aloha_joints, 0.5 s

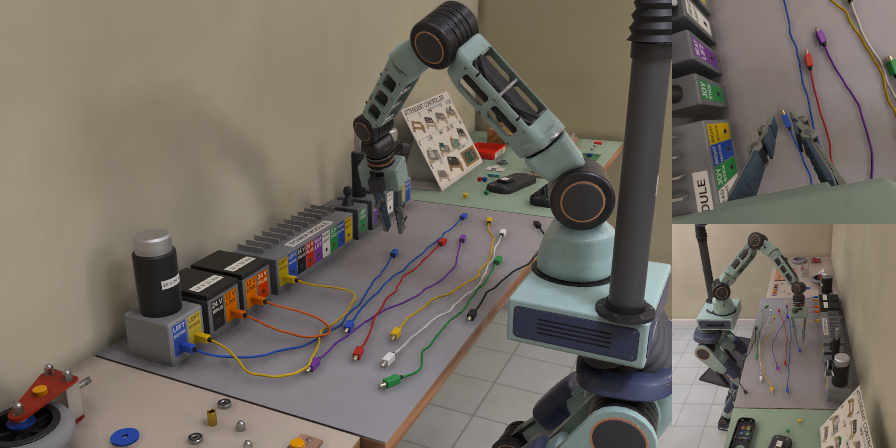R joints -17 38 -42 105 5 37 67, 503 -227 87, 2 -37 -93, -100 -4 0, 26. Torso joints 307. Base. Camera -226 1261 661, 48 -81 -33, -86 -50 -3
[-0.296, 0.661, -0.726, 1.830, 0.096, 0.652, 1.170, 0.19, 0.307, 0.000, 0.000, 0.000]

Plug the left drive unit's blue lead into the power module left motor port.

[-0.248, 0.707, -0.646, 1.896, 0.106, 0.488, 1.081, 0.19, 0.307, 0.000, 0.000, -0.001]
